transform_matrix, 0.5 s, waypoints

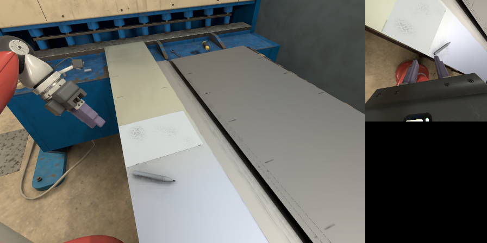R 258 265 154, 48 -22 -85, 55 -68 49, 40. Camera 354 -191 506, 24 70 -67, 94 -35 -2
matrix: 0.682 0.550 0.482 0.258 0.701 -0.679 -0.218 0.265 0.207 0.487 -0.848 0.154; gripper: 0.040

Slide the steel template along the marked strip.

matrix: 0.257 0.606 0.753 0.327 0.959 -0.255 -0.122 0.271 0.118 0.753 -0.647 0.146
